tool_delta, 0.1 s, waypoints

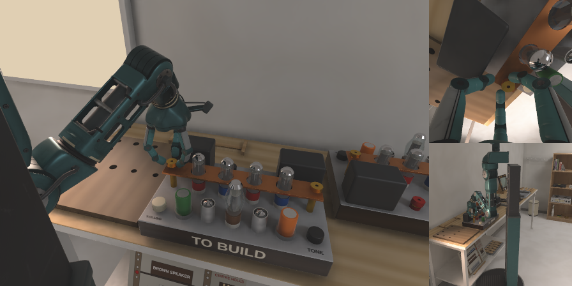R -94 357 514, 1 100 1, -19 1 -98, 30, tips 0 -21 152, 22 13 153, -20 12 152. Base. Camera 497, 1 52 85, 100 -2 0

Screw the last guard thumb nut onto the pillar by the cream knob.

R487527500499499499501t500497501i498499500m500500500 B500500500
